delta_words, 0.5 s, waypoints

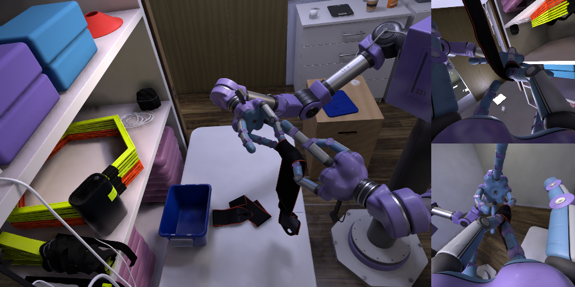R 92 588 578, 53 14 -83, -48 86 -16, 0, tips 0 -11 182, 116 0 177, 0 7 182, -116 0 177. L 145 586 533, -54 14 83, -74 40 -55, 24, tips 0 22 179, 146 0 157, 0 -22 179, -146 0 158. Camera 1140, -10 69 71, 99 15 0

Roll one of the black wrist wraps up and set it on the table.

R away 1 tipaway 0t500515492i500500500m500482491r500500500 L right 3 down 10 near 9 tipnear 3 cw 18 tipleft 13 close 1t500500500i500500500m500501500r499500500
